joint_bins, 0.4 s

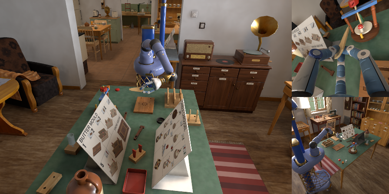R joints -16 69 16 62 -93 86 -78, 711 17 204, 43 -86 -26, -51 1 -86, 1, tips 0 -9 147, 6 5 145, -6 5 145. Torso joints 574. Base. Camera 1875 140 801, -87 -7 -49, -9 100 1

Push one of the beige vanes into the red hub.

125 134 128 119 128 131 123 0 128 128 128 128 128 128 128 128 128 128 134 68 126
